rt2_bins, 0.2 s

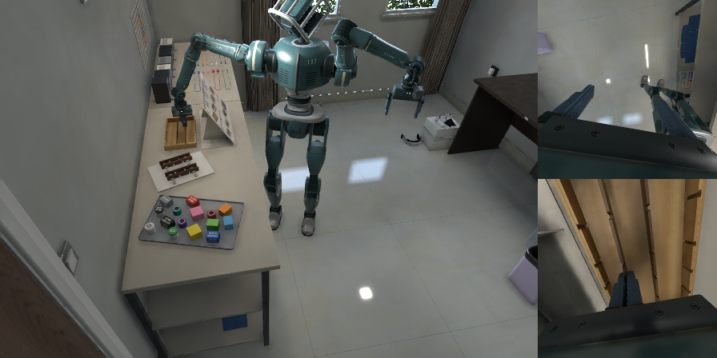R 102 -658 862, -5 -2 -100, 39 -92 0, 3. L 313 475 1216, 0 0 -100, 0 -100 0, 110. Base. Camera 1644 190 1984, -72 -16 -68, -21 98 0

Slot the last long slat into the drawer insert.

0 130 129 127 128 128 128 254 128 128 128 128 128 128 0 128 128 128
